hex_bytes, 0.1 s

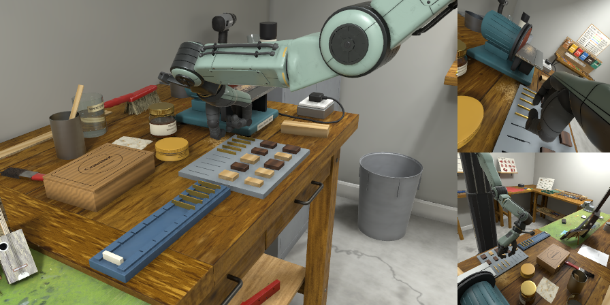R -13 401 998, 1 99 16, 63 -13 77, 2, tips 22 41 129, 24 72 131, 8 53 89, -13 48 79. Base. Camera 463, -1 41 91, 100 2 0

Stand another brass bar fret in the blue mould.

7F47F087D800800800FB7800800800800800800800800800800800800800800800
